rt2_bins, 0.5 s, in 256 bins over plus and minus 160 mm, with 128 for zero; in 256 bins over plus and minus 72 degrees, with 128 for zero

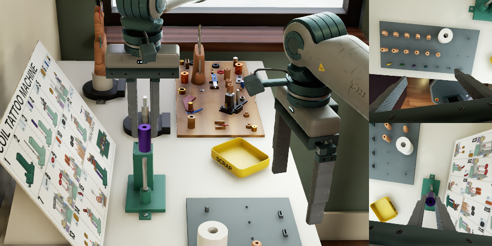R 725 -58 170, 0 0 -100, 97 -23 0, 24. L 528 196 177, 0 0 -100, 0 -100 0, 128. Base. Camera 914 925 767, -23 -83 -50, -97 25 1

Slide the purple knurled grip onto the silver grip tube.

0 129 133 128 128 128 128 254 128 128 128 128 128 128 0 128 128 128
